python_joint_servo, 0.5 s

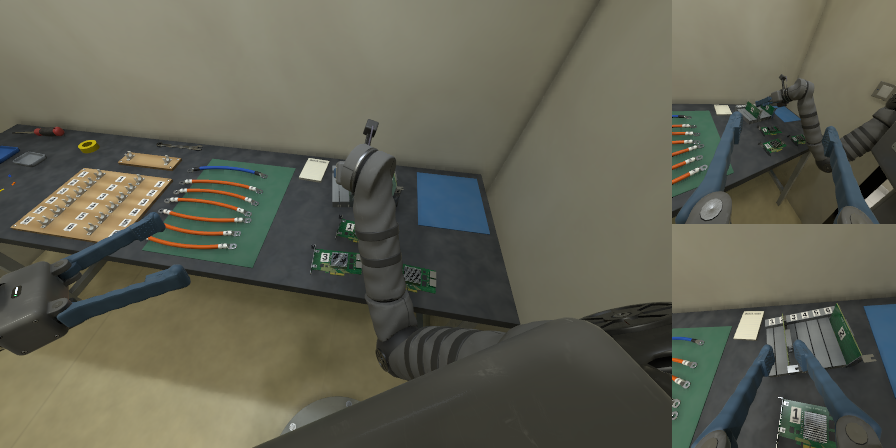R joints 19 -8 -3 124 122 115 -26, 595 -248 119, 74 -21 -64, -32 -95 -5, 31. L joints -3 34 14 142 -98 74 -45, 372 129 268, 33 -94 -7, -93 -33 17, 124. Camera 93 -25 572, 61 -21 -77, -33 -94 0
right.servo_j([0.328, -0.131, -0.060, 2.164, 2.122, 1.999, -0.447])
right.gripper.move(0.031)
left.servo_j([-0.051, 0.593, 0.245, 2.475, -1.704, 1.292, -0.784])
left.gripper.move(0.124)

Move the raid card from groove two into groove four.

right.servo_j([0.335, -0.128, -0.028, 2.066, 2.183, 1.937, -0.404])
